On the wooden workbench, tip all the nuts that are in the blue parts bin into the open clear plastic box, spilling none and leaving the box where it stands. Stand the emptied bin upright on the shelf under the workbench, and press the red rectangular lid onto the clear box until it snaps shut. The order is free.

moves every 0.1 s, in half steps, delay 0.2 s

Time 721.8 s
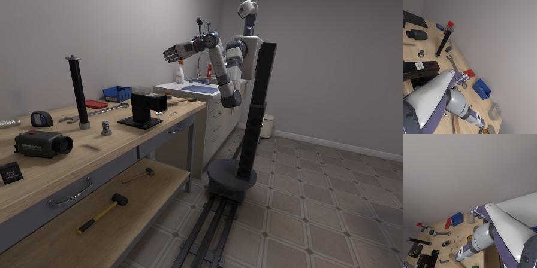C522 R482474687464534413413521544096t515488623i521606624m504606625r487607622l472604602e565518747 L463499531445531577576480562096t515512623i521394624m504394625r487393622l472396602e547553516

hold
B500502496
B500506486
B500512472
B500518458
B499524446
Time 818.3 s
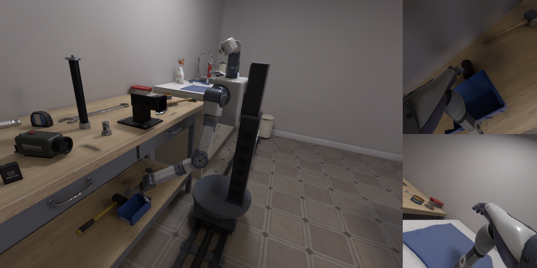C522 R533551706423564492437423493096t515476615i521619616m504619618r488620614l472616593e585602664 L417716485501600504592501461096t516537606i521370607m504369608r488369605l469375583e513632478

L587462465502502499500e593482449
L584466464e589480456
L573470469e576482474
L558478476
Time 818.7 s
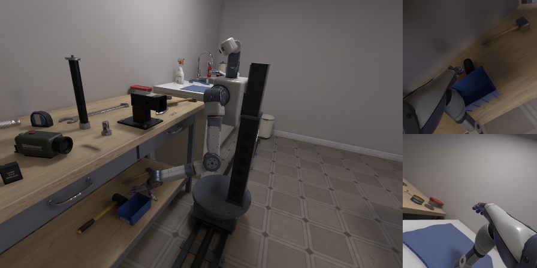C522 R533551705423564492437423493096t515476615i521619616m504619618r488620614l472616593e585602664 L433707478501600504592500460096t516537606i521370607m504369608r488369605l469375584e531630469

L540484484
L519492490
hold
L500500500
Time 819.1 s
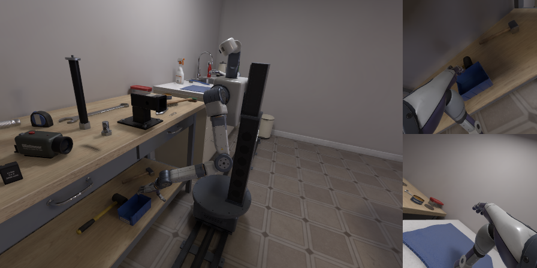C522 R533551706423564492437423493096t515476615i521619616m504619618r488620614l472616593e585602664 L443703474501600504592501460096t516537606i521370607m504369608r488369605l469375584e540627466

hold
hold
hold
hold
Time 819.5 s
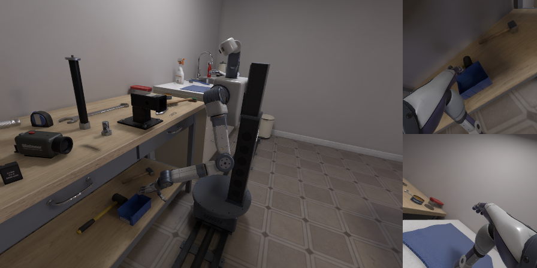C522 R533551705423564492437423493096t515476615i521619616m504619618r488620614l472616593e585602664 L444703474501600504592500460096t516537606i521370607m504369608r488369605l469375584e540627466

hold
hold
hold
hold
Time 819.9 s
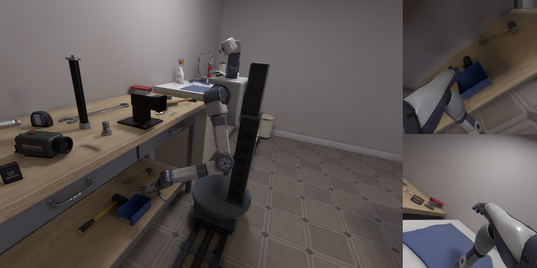C522 R533551705423564492437423493096t515476615i521619616m504619618r488620614l472616593e585602664 L444703474501600504592500460096t516537606i521370607m504369608r488369605l469375584e540627466

done
